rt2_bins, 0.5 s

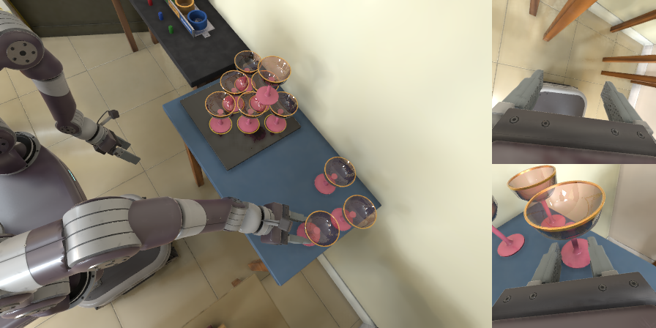R 600 -415 841, 69 -58 -43, -65 -76 -1, 44. L 304 153 628, 40 -33 -85, 6 -92 39, 94. Base. Camera 367 -372 1515, 28 27 -92, 82 -56 9

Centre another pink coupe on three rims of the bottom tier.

0 143 115 123 129 129 127 136 128 128 128 128 128 128 0 128 128 128
